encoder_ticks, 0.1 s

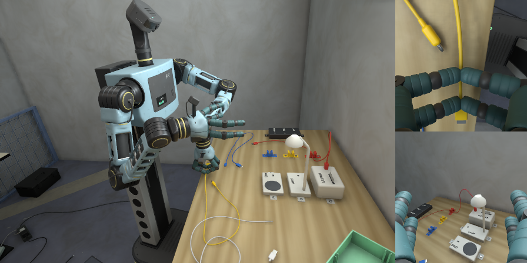R joints -2 15 25 138 -101 69 -116, 461 -209 341, 73 68 -6, 67 -73 -11, 112, tips 19 -66 131, 19 66 131, -19 66 131, -19 -66 131. L joints 68 2 -100 97 66 -83 110, 312 -81 26, 2 1 -100, -98 -20 -2, 0, tips 19 5 110, 19 -7 110, -19 -6 109, -19 6 109. Torso joints 734. Base. Camera 645 -829 617, -39 82 -43, 92 38 -11
2023,2213,2334,3615,894,2832,725,112,19,-66,131,19,66,131,-19,66,131,-19,-66,131,2826,2073,910,3153,2798,1100,3299,0,19,5,110,19,-7,110,-19,-6,109,-19,6,109,734,0,0,2048

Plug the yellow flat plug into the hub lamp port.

2023,2213,2333,3616,893,2832,726,112,19,-66,131,19,66,131,-19,66,131,-19,-66,131,2866,2191,937,3267,2768,1101,3334,0,19,-4,103,19,6,99,-19,5,100,-19,-5,100,734,0,0,2048
